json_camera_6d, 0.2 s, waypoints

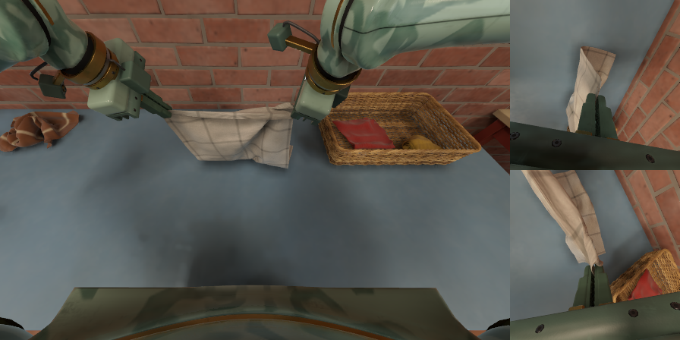R 92 -126 369, -10 11 99, 32 -94 13, 3. L -196 -129 368, 26 16 95, 0 -99 16, 3. Base. Head 0 56. Camera 496, 0 -56 -83
{"right": {"position": [0.092, -0.126, 0.369], "rotation": [-0.942, -0.332, -0.056, 0.322, -0.937, 0.134], "gripper": 0.003}, "left": {"position": [-0.196, -0.129, 0.368], "rotation": [-0.966, 0.045, 0.254, -0.003, -0.986, 0.164], "gripper": 0.003}, "base": [0.000, 0.000, 0.000], "head": [0.001, 0.978]}

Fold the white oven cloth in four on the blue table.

{"right": {"position": [0.092, -0.057, 0.383], "rotation": [-0.931, -0.362, -0.042, 0.347, -0.916, 0.203], "gripper": 0.001}, "left": {"position": [-0.196, -0.067, 0.387], "rotation": [-0.966, 0.084, 0.246, -0.004, -0.951, 0.309], "gripper": 0.000}, "base": [0.000, 0.001, 0.000], "head": [0.002, 0.977]}
